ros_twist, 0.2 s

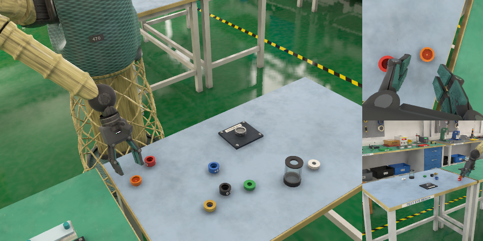R 738 11 48, 37 13 -92, 33 -94 0, 60. Base. Camera 1662 18 852, -79 16 -59, 26 96 -9

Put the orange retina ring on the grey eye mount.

twist: {linear: {x: 0.143, y: 0.038, z: 0.083}, angular: {x: 0.00, y: -0.04, z: 0.00}}
gripper: {position: 0.060}
cmd_vel: {linear: {x: 0.000, y: 0.000}, angular: {z: 0.00}}
